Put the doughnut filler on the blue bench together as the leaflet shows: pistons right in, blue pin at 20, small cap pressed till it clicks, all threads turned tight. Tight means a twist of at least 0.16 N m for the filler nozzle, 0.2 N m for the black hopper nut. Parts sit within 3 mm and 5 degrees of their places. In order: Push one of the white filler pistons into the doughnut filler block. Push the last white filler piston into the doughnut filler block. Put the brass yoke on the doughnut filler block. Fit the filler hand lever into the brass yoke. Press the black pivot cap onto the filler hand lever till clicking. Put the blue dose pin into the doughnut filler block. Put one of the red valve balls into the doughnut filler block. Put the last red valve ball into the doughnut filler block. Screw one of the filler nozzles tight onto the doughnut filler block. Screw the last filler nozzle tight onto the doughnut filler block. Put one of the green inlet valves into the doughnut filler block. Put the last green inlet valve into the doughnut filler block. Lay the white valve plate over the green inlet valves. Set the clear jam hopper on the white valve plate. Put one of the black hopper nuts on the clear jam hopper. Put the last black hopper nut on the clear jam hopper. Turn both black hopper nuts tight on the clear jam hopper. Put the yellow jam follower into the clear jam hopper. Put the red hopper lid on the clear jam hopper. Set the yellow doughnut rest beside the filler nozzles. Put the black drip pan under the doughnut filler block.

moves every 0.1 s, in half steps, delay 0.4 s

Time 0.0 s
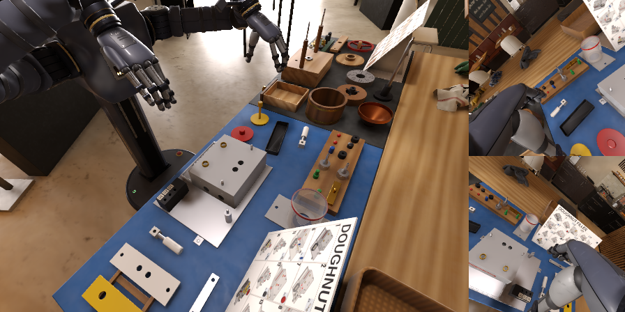C549 R450569362500600500580500440096t515488623i521606624m504606625r487607622l472604602e368547331 L519584421500600500420500560096t515512623i521394624m504394625r487393622l472396602e502575507

hold
B505500500
B516500500
B531500500
B544500500
B552500500
B555500500
B553500499
B546500499
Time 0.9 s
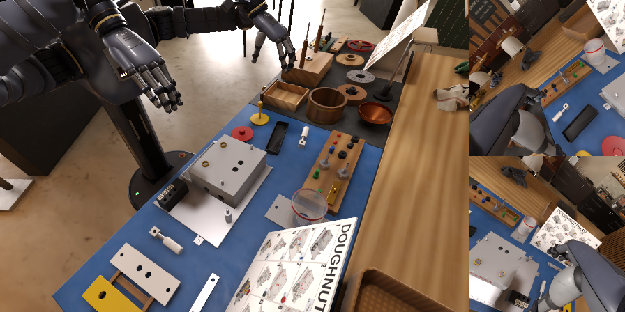C549 R457569357501600500580499440096t515488623i521606624m504606625r487607622l472604602e374547327 L526583416501600500420501560096t515512623i521394624m504394625r487393622l472396602e508575502

B534500500
B519500500
hold
hold
hold
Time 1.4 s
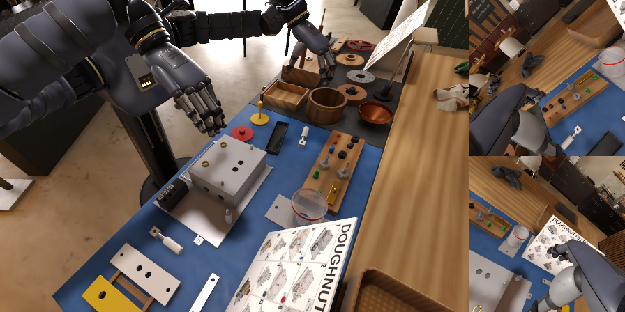C549 R480570339500600500580500440096t515488623i521606624m504606625r487607622l472604602e396547310 L550585398500600500420500560096t515512623i521394624m504394625r487393622l472396602e530575485

hold
hold
hold
hold
hold
